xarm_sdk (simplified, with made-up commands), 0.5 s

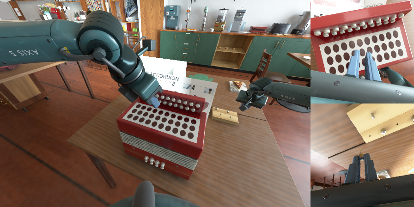R 584 -548 97, 37 -34 -87, 66 75 -1, 11. L 395 -20 306, 31 -40 -87, -80 -60 -1, 12. Base. Head -4 38. Camera 117 -5 520, 78 -6 -62, -7 -100 0
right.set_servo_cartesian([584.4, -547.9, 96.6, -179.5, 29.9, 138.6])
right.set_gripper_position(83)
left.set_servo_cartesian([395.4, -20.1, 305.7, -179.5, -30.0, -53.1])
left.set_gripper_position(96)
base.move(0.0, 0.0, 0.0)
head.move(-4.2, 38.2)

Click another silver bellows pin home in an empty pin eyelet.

right.set_servo_cartesian([583.4, -549.0, 96.6, -179.7, 29.9, 138.5])
right.set_gripper_position(2)
left.set_servo_cartesian([394.2, -21.1, 306.2, -179.3, -30.0, -53.2])
base.move(-108.5, -65.3, -0.4)
